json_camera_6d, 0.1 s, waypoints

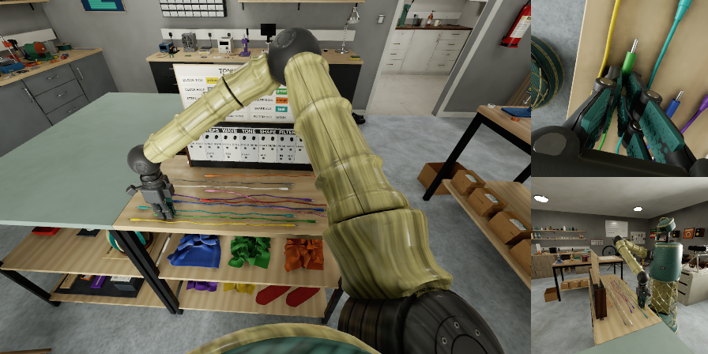R -350 126 787, -2 76 65, 5 -65 76, 8. Base. Head -37 40. Camera 623, 0 -76 -65
{"arm": {"position": [-0.350, 0.126, 0.787], "rotation": [-0.998, -0.052, 0.024, 0.052, -0.649, 0.759], "gripper": 0.008}, "base": [0.000, 0.000, 0.000], "head": [-0.645, 0.705]}

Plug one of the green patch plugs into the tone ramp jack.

{"arm": {"position": [-0.342, 0.103, 0.773], "rotation": [-0.998, -0.067, 0.022, 0.060, -0.652, 0.756], "gripper": 0.000}, "base": [0.000, 0.000, 0.000], "head": [-0.645, 0.705]}
